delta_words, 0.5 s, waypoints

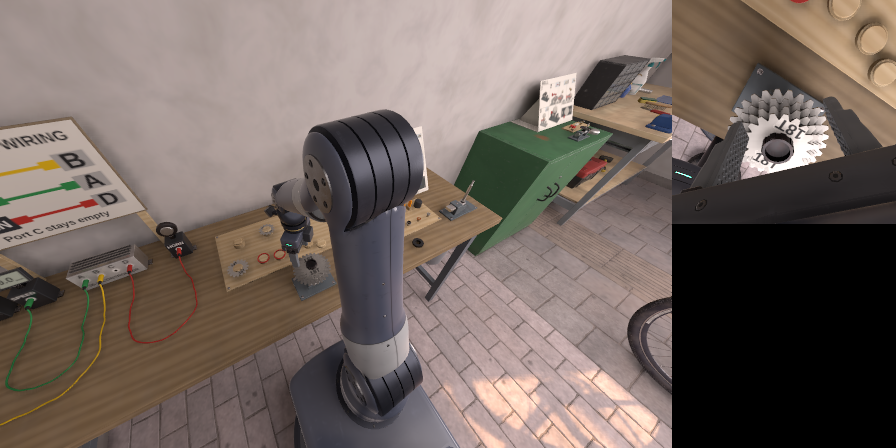R -110 562 417, 0 100 0, 21 0 98, 73. Base. Camera 688, 0 72 69, 100 0 0

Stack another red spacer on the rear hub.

R left 91 down 65 away 71 cw 1 close 20 B500500500
